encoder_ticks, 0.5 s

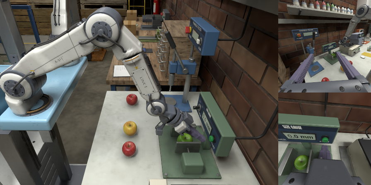R joints 3 52 104 -1 -26 0, 898 -212 1059, 76 -3 -64, -4 -100 0, 0. L joints 92 28 145 54 91 5, 471 309 1267, 83 -55 -7, -56 -83 -1, 80. Torso joints 894. Camera 653 -716 1597, 0 84 -55, 100 0 1
2078,2643,3227,2041,1755,2053,0,3100,2365,3693,2658,3078,2108,80,894

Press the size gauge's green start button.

2079,2626,3271,2040,1728,2054,0,3100,2365,3693,2658,3078,2108,80,895
